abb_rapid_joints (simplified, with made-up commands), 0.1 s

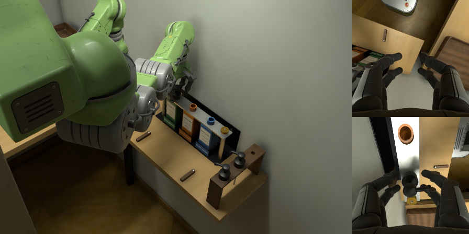R joints -32 54 5 28 146 106 1, 597 118 160, 0 0 -100, -100 5 0, 47, tips 18 -31 146, 18 32 146, -18 31 146, -18 -32 146. L joints 13 -19 66 71 105 164 21, 454 281 228, 0 0 -100, -31 95 0, 36, tips 19 26 146, 18 -25 147, -18 -25 147, -18 25 146. Torso joints 848. Base. Camera -161 -617 1089, 51 49 -71, 73 -69 5
T_ROB_R: MoveAbsJ [-31.5,54.4,5.4,27.7,146.3,105.9,1.0], v10, fine, tool0;
T_ROB_R: g_MoveTo 46.7;
T_ROB_R: Set_thumb [18.4,-31.1,146.3];
T_ROB_R: Set_index [18.4,31.6,146.2];
T_ROB_R: Set_middle [-18.4,30.5,146.2];
T_ROB_R: Set_ring [-18.4,-31.7,146.4];
T_ROB_L: MoveAbsJ [12.5,-18.9,66.1,71.4,105.3,164.4,20.6], v10, fine, tool0;
T_ROB_L: g_MoveTo 35.6;
T_ROB_L: Set_thumb [18.7,26.1,146.2];
T_ROB_L: Set_index [18.4,-25.5,146.5];
T_ROB_L: Set_middle [-18.4,-25.4,146.6];
T_ROB_L: Set_ring [-18.4,25.4,146.3];
Set_torso [847.5];
Set_base [0.0,0.0,0.0];

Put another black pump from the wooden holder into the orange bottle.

T_ROB_R: MoveAbsJ [-31.4,51.3,10.4,29.9,143.5,111.6,-1.6], v200, fine, tool0;
T_ROB_R: g_MoveTo 46.3;
T_ROB_R: Set_thumb [18.5,-31.2,146.3];
T_ROB_R: Set_index [18.4,31.4,145.9];
T_ROB_R: Set_middle [-18.4,30.5,146.3];
T_ROB_R: Set_ring [-18.4,-31.8,146.1];
T_ROB_L: MoveAbsJ [12.5,-19.0,66.2,71.4,105.3,164.4,20.6], v10, fine, tool0;
T_ROB_L: g_MoveTo 35.8;
T_ROB_L: Set_thumb [18.8,26.6,146.2];
T_ROB_L: Set_index [18.4,-26.2,147.2];
T_ROB_L: Set_middle [-18.4,-25.6,146.5];
T_ROB_L: Set_ring [-18.4,24.9,146.9];
